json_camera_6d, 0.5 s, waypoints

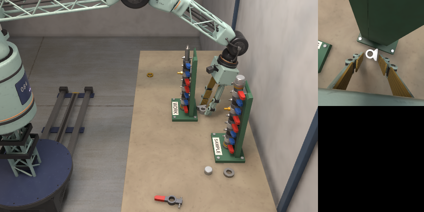R 230 1 1501, -28 78 55, -21 -61 76, 62. Base. Camera 977, -1 -78 -63
{"arm": {"position": [0.230, 0.001, 1.501], "rotation": [-0.936, -0.100, -0.337, -0.209, -0.613, 0.762], "gripper": 0.062}, "base": [0.000, 0.000, 0.000]}

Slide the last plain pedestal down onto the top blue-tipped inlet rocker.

{"arm": {"position": [0.230, 0.001, 1.501], "rotation": [-0.937, -0.099, -0.336, -0.209, -0.613, 0.762], "gripper": 0.039}, "base": [0.000, 0.000, 0.000]}
